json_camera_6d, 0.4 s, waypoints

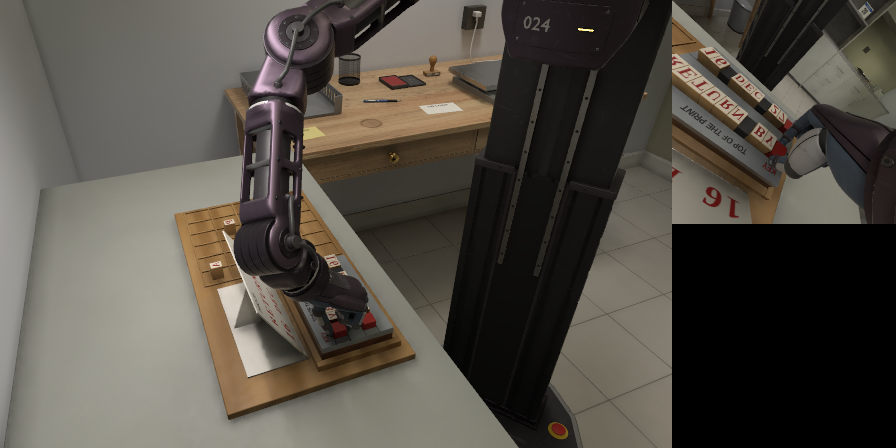R 5 147 734, -1 83 55, 93 -20 31, 7, tips 13 25 104, 13 51 104, 5 38 53, -9 36 47, -18 35 43. Base. Camera 591, 0 -83 -56
{"arm": {"position": [0.005, 0.147, 0.734], "rotation": [-0.369, -0.516, 0.773, 0.929, -0.199, 0.311], "gripper": 0.007, "thumb": [0.013, 0.025, 0.104], "index": [0.013, 0.051, 0.104], "middle": [0.005, 0.038, 0.053], "ring": [-0.009, 0.036, 0.047], "little": [-0.018, 0.035, 0.043]}, "base": [0.000, 0.000, 0.000]}

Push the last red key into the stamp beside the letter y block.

{"arm": {"position": [0.005, 0.149, 0.737], "rotation": [-0.381, -0.520, 0.764, 0.924, -0.211, 0.318], "gripper": 0.008, "thumb": [0.013, 0.022, 0.104], "index": [0.013, 0.053, 0.105], "middle": [0.005, 0.038, 0.053], "ring": [-0.008, 0.035, 0.047], "little": [-0.018, 0.034, 0.044]}, "base": [0.000, 0.000, 0.000]}
